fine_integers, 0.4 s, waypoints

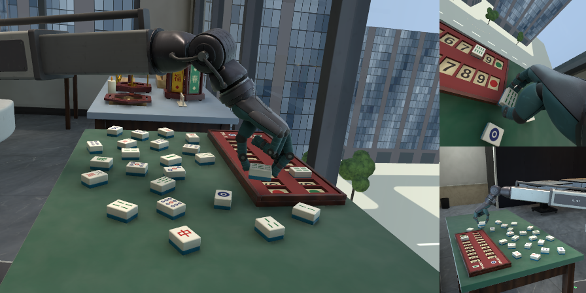R 808 -246 79, -1 0 -100, 99 -10 -1, 38, tips 15 19 122, 24 72 123, 6 71 123, -8 28 64, -17 31 57. Base. Camera 698 -911 306, 4 96 -28, 100 -1 9
80760,-24626,7930,-23235,-21006,78,3803,1502,1858,12178,2400,7193,12258,609,7128,12332,-776,2844,6442,-1697,3096,5656,0,0,0

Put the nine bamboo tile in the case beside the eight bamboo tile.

90324,-17335,7566,-20537,-23629,-90,2283,1514,2851,11985,2377,6859,12212,589,6506,12179,-800,2845,6353,-1607,3024,5774,1,4,-1
